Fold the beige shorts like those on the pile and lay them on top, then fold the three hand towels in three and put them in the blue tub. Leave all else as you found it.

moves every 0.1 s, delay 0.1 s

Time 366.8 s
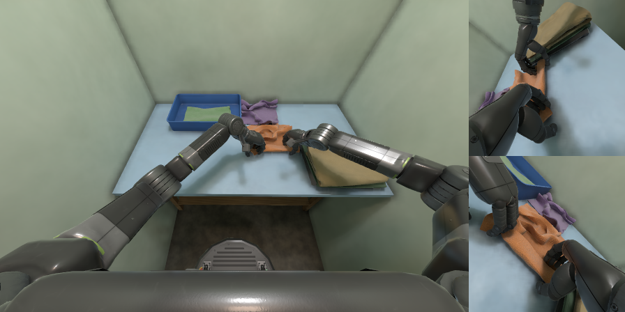C554 R562643364498600505477495597044t515517624i521576625m504576625r487577622l472579609e616576279 L521644357500600500406499465037t515479624i521428625m504427625r487427622l473424609e444602295 E500552

R500499499499501499500i500501500r500499500l501500500 L498500503501515499500t500493499i500502500m500501500r500505500l500505500
R500500499t500501500i500499500 L498500503500518500500t500499500i500499500m500499500r500502500l500503500
Rm500499500r500498500l500498500 L498500503500517500500t500496499i500502500m500501500r500503500l500503500
Rt500504500r500495500l500495500 L499500502500514500500t500503501i500500501m500501501r500497500l500498500e508486509
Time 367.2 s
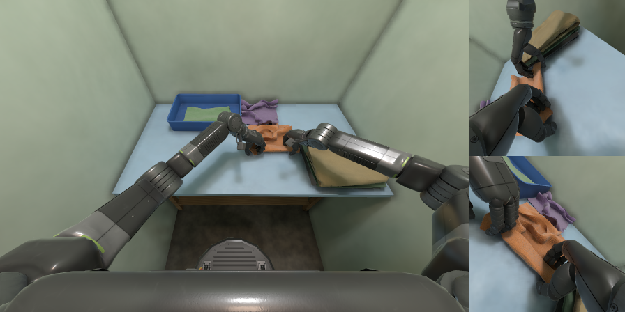C554 R562644364499600504478496597044t515517624i521577625m504576625r487576622l473579609e616576279 L520644359500600500402500480032t515475624i521429625m504428624r487430622l473428609e446600298 E500552

R499499499499500500500t500502500m500498500r500498500l500498500 L499500502500511500500t500501500i500502500r500499500l500499500
R499499499t500502500m500499500r500496500l500496500 L499500501500507500500t500499500m500499501r500502500l500502500e503489507
R499499499t500509499i500495500m500497500r500497500l500497500 L500500500500504500500t501492499i500504499m500501500r500504500l500504500
R500499498t500503500i500496500m500496500r500498500l500498500 L500500500500502500500t500500501i500500501m500499500r500502500l500502500
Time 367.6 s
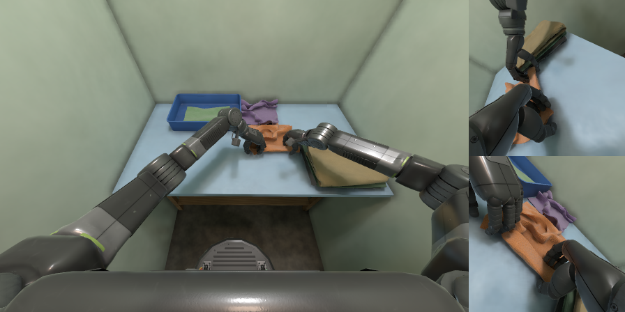C554 R562644364499600503478497597040t515520624i521575625m504575625r487573622l473575609e616576279 L520644360500600500400500496032t515476624i521430625m504430625r487430622l473428609e449595301 E500552

R500499497t500503500m500495500r500497500l500497500 L501500499500502500500t500494499i500504499m500501500r500503500l500503500e502494503
R500499496t500501501i500497501m500495500l500497500 L501500499t499501501i500501500m500500501r500501500l500501500e501493504
R500499496m500495500r500495500l500495500 L501500499500501500500t500496500i500505500m500503501r500503500l500503500e501493504
R500499496t500503500i500496500m500495500l500496500 L502500499e502495503
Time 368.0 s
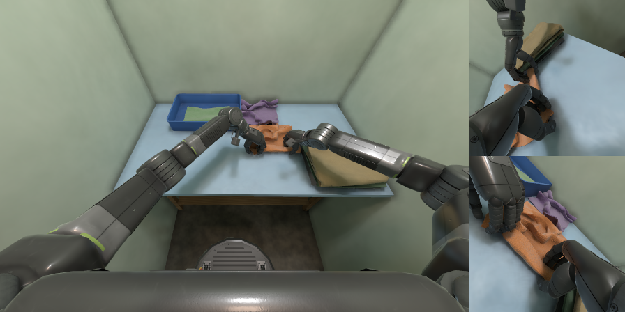C554 R563644363499600503478497597031t515524624i521571625m504570625r487569622l472571609e616576279 L521645360500600500400500499024t515471624i521433625m504432624r487434622l473432609e449593302 E500552

R500499496t500505500i500494500m500495500r500494500l500495500 Lt500496500i500504500m500503501r500504500l500504500e502495503
R500499496i500494500m500495500l500496500 L501500499t500497500i500504500m500503501
Rt500504500i500495500m500495500r500495500l500495500 L501500499t500496500i500505500m500503501r500504500l500505500
R499499497t500504500i500494500m500496500 Lm500504501e500495504
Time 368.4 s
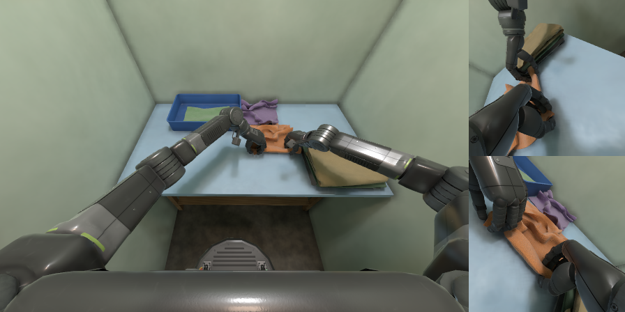C554 R563644362499600503478497597021t515529624i521566626m504564625r487563622l472566609e617576278 L522645360501600500400501500017t515469624i521437625m504436625r487438622l473435609e449591303 E500552

R499499497t499504500i500493500m500495500r500495500l500495500 L500501499t500496500i500505500m500504501r500504500l500505500
Rt499505500i500493500 Lt499496500m500504501
R500499497t499505500i500492499m500495500r500495500l500495500 L499501499t499496500i500505500m500505500r500505500l500505500
Rt500506500i500492499m500495500r500494500l500495500 L499501499t500496500i500506500m500505500r500505500l500506500
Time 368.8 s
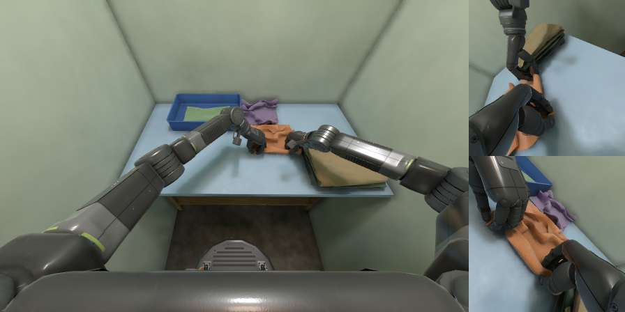C554 R563644362499600503478497597012t515532625i521560626m504558625r487558622l472560609e617576278 L522644360501600501400501500008t515464624i521442626m504440625r487442622l472441609e449589304 E500552

R500499497t500507499i500492499m500495500r500494500l500495500 L499501499t500496500i500506500m500505500r500505500l500506500e501496502
Rt500507499i499492499m500495500r500494499l501494500 Lt500495500i500506499m500505500r500505500l500506500
Rt500508499i499496499m500494500r500494499l501494500 L498501499t500494500i500507499m500501500r500505500l500506500
Rt500504499i499497499m500494500l500494500 Lt500492499i500507498r500505500
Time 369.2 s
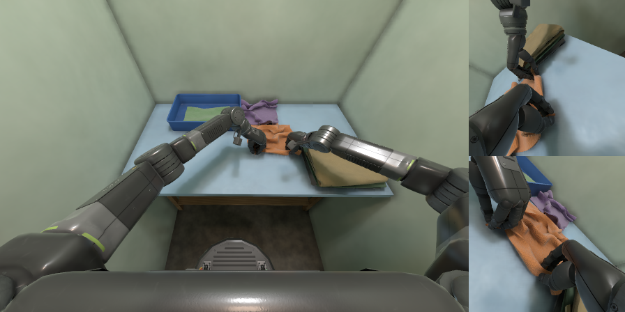C554 R563644361499600503478497597005t515535625i522556627m504553626r487552622l472555609e618576277 L523644360501600501400501500003t515463625i521447626m504444626r487448622l472447610e449588304 E500552

Rt500510497i499492497m500497498r500497500 Lt501485495i499509497m500505498r500504500
Rt502524491i499484494m501494496 Lt503472488i498516494m500509497
Rt504536484i498478491m501491494 Lt504463480i497522490m500512495
Rt504539481i498476490m501489494
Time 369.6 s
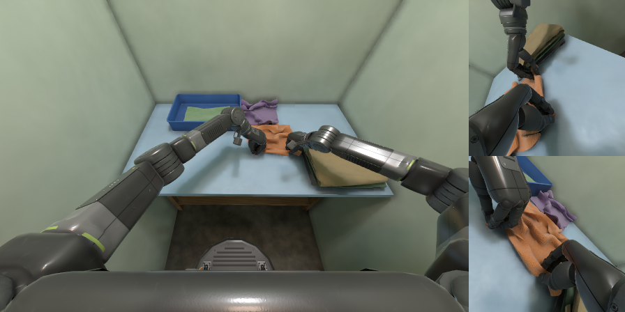C554 R563644361499600503478497597003t515535625i521555626m504552626r487548622l472549609e618576277 L523644360501600501400501500000t515461626i522447626m504445625r487453622l472451610e449588304 E500552

Lt504463481m501510495
hold
Li497522490
hold
